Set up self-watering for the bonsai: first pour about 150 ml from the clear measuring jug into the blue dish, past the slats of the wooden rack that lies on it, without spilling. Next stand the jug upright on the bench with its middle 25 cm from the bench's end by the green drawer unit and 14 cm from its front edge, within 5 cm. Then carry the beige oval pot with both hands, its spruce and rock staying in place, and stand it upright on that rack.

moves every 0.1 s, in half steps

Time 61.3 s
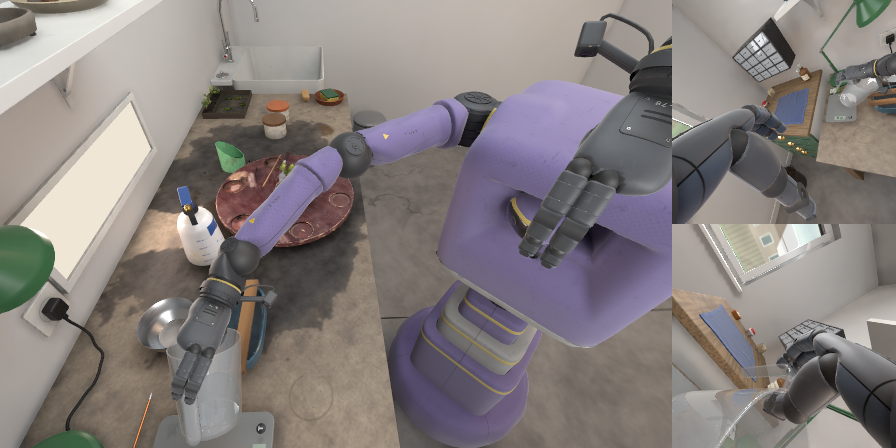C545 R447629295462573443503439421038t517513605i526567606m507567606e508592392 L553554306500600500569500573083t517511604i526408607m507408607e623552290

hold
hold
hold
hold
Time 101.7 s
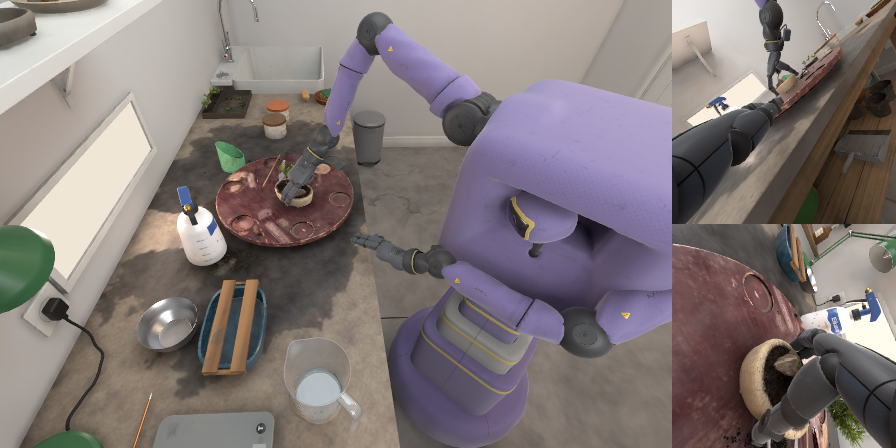C545 R471668453471593524439501420082t516488604i526593605m507594605e526560474 L531681397464590525577544453027t552412564i526369584m507369584e617643322

hold
Rt498527503
hold
hold
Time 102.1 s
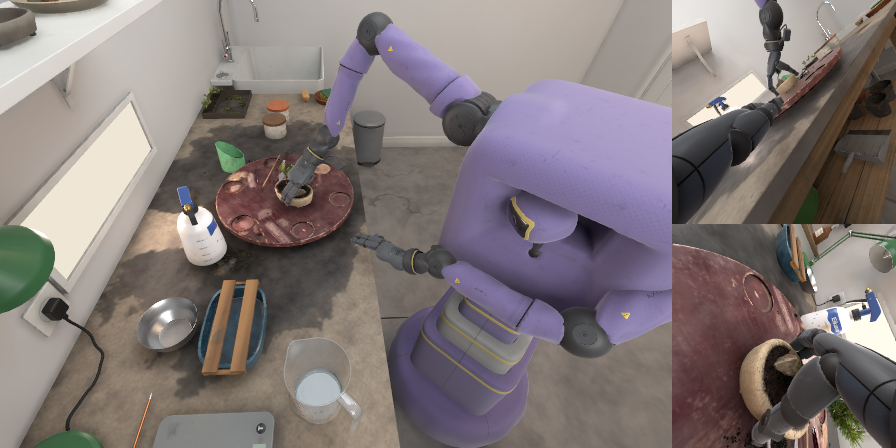C545 R471668453471593524439501420082t516488604i526593605m507593605e526560474 L531681397464590525577544453027t552412564i526369584m507369584e617643322

hold
hold
hold
hold
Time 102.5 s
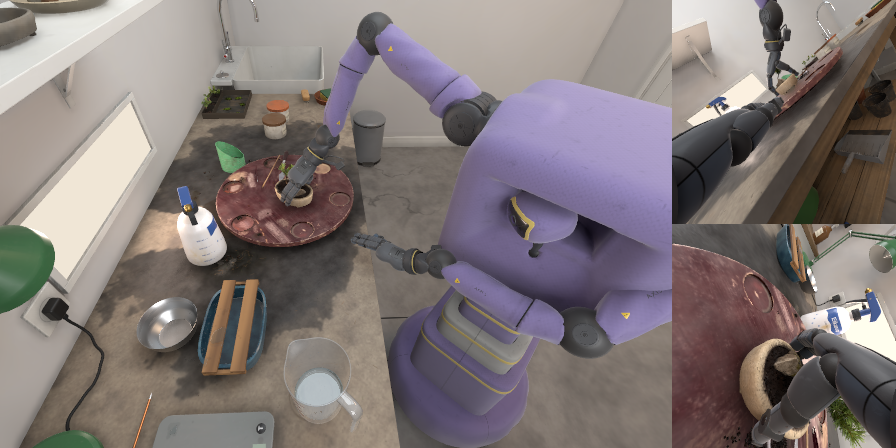C545 R471668453471593524439501420082t516488604i526593605m507593605e526560474 L531681397464590525577544453027t552412564i526369584m507369584e617643322

hold
hold
hold
hold
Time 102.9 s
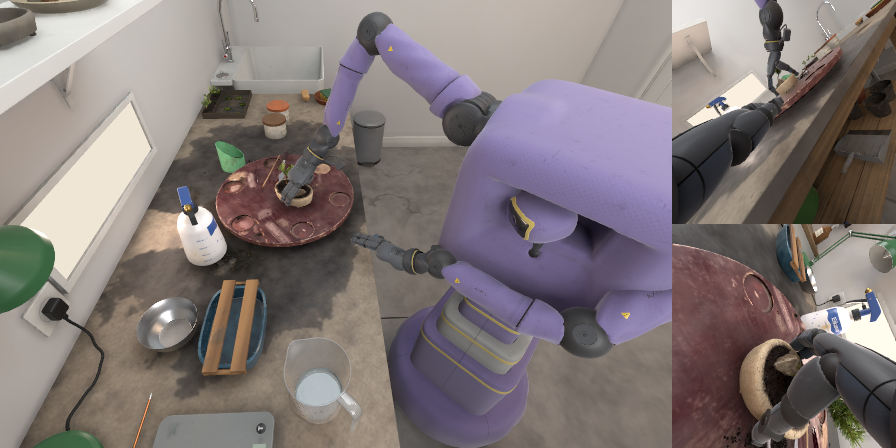C545 R471668453471593524439501420082t516488604i526593605m507593605e526560474 L531681397464590525577544453027t552412564i526369584m507369584e617643322

hold
hold
hold
hold
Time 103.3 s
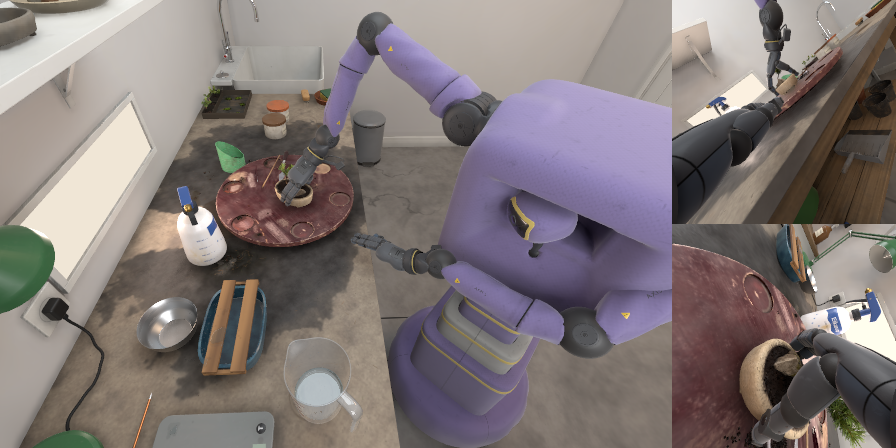C545 R471668453471593524439501420082t516488604i526593605m507593605e526560474 L531681397464590525577544453027t552412564i526369584m507369584e617643322

hold
hold
hold
hold
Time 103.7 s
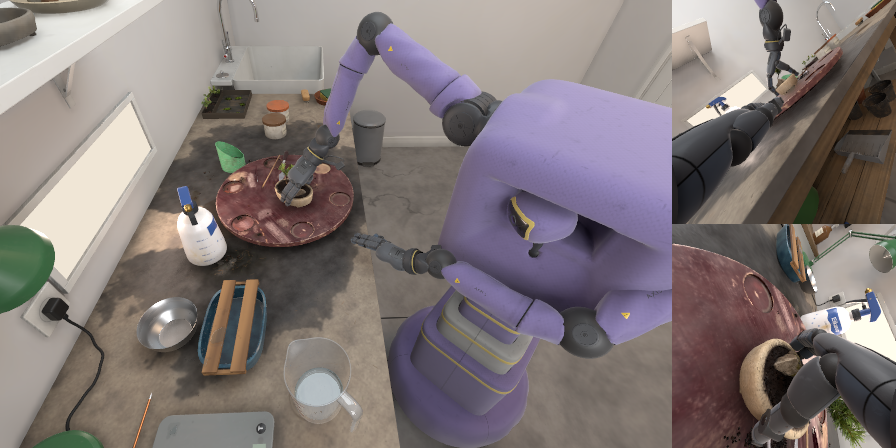C545 R471668453471593524439501420082t516488604i526593605m507593605e526560474 L531681397464590525577544453027t552412564i526369584m507369584e617643322

hold
hold
Ri500469501m500484502
hold
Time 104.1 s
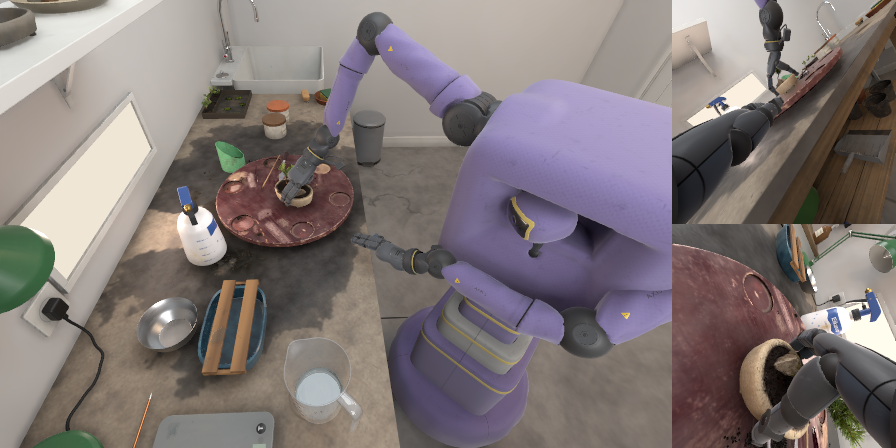C545 R471668453471593524439501420082t516488604i526593605m507593605e526560474 L531681397464590525577544453027t552412564i526369584m507369584e617643322

hold
hold
hold
hold
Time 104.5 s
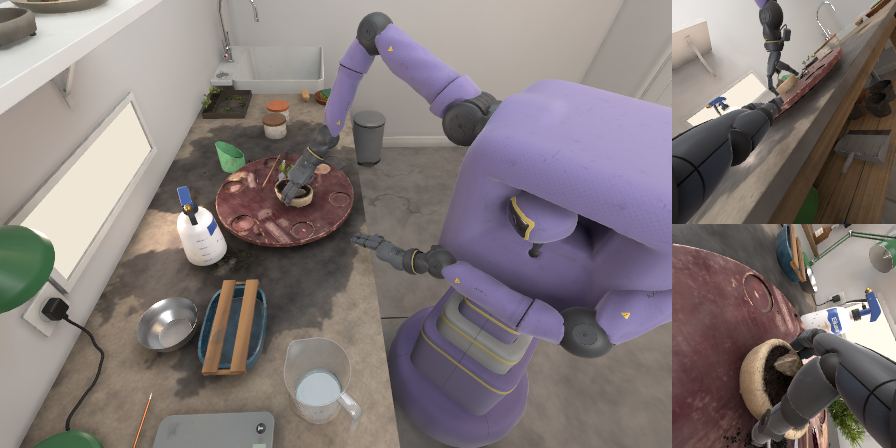C545 R471668453471593524439501420082t516488604i526593605m507593605e526560474 L531681397464590525577544453027t552412564i526369584m507369584e617643322

hold
hold
hold
hold
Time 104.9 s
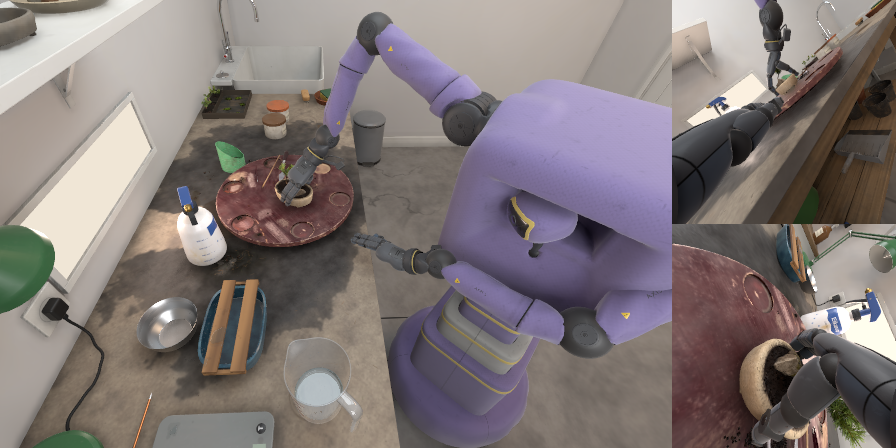C545 R471668453471593524439501420082t516488604i526593605m507593605e526560474 L531681397464590525577544453027t552412564i526369584m507369584e617643322

hold
hold
hold
hold
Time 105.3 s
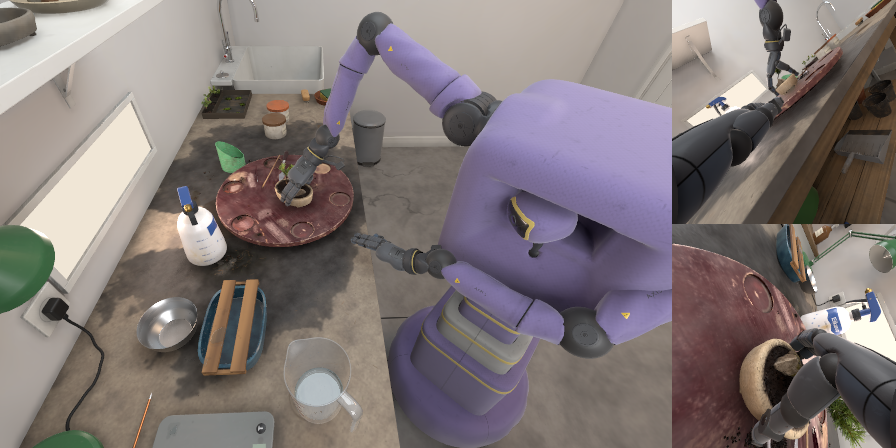C545 R471668453471593524439501420082t516488604i526593605m507593605e526560474 L531681397464590525577544453027t552412564i526369584m507369584e617643322

hold
hold
hold
hold
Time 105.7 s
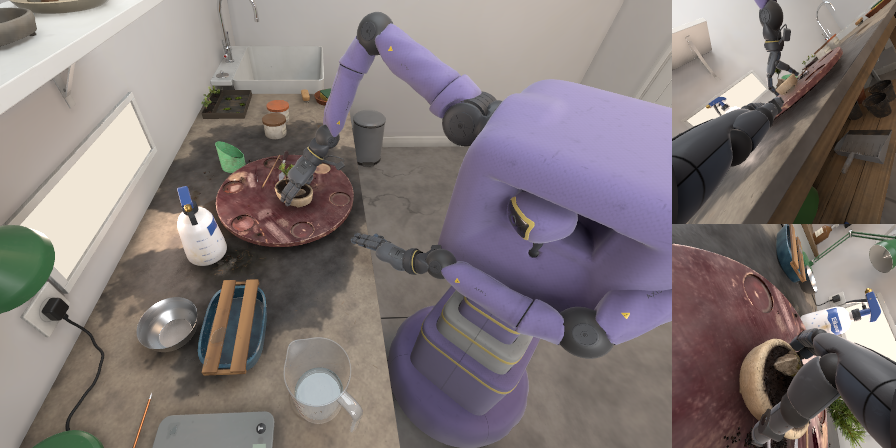C545 R471668453471593524439501420082t516488604i526593605m507593605e526560474 L531681397464590525577544453027t552412564i526369584m507369584e617643322

hold
hold
hold
hold
